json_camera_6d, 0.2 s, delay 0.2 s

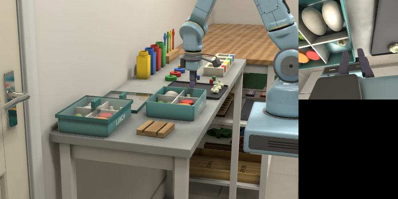R 156 -57 1799, 0 96 27, 30 -26 92, 21. Base. Camera 516, 0 -96 -28
{"arm": {"position": [0.156, -0.057, 1.799], "rotation": [-0.955, -0.078, 0.286, 0.296, -0.258, 0.920], "gripper": 0.021}, "base": [0.000, 0.000, 0.000]}

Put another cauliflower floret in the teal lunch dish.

{"arm": {"position": [0.220, -0.077, 1.875], "rotation": [-0.955, -0.086, 0.284, 0.296, -0.257, 0.920], "gripper": 0.025}, "base": [0.000, 0.000, 0.000]}
